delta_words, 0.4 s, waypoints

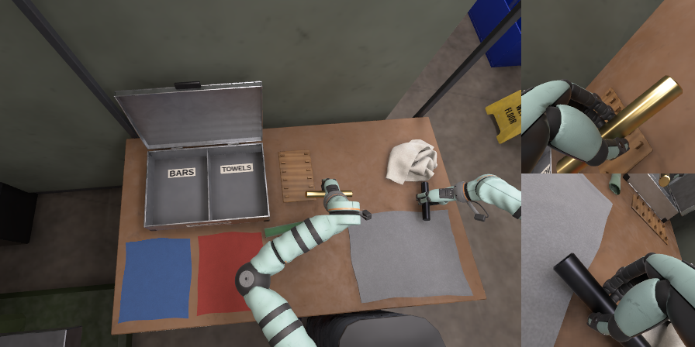R 580 1011 264, 0 100 0, -99 0 17, 17, tips 13 25 104, 18 55 105, 3 55 105. L 217 915 266, 0 100 2, 8 2 -100, 15, tips 13 -26 104, 19 -54 105, 3 -55 105. Base. Camera 1891, 0 94 35, 100 0 0

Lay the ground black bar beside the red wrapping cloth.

R left 2 up 2 near 3 tipaway 0 close 15t501515496i500490497m501494497 L up 2 near 1 tipaway 0 close 15t502485495i499512496m500503499 B500500500
